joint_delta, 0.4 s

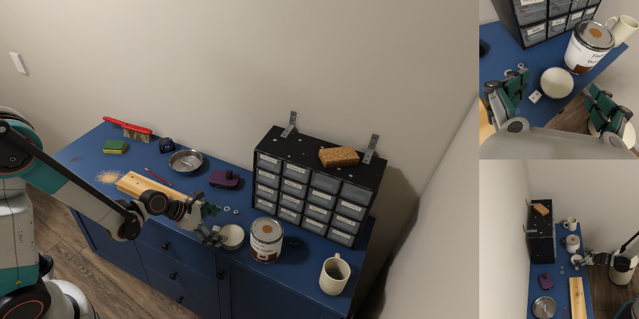R joints -27 20 158 -31 50 -137, 569 163 91, 75 -6 -66, -8 -100 0, 113. Torso joints 14. Camera 449 -493 974, 21 72 -66, 96 -28 0

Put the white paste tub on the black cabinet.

R500507513506501494500
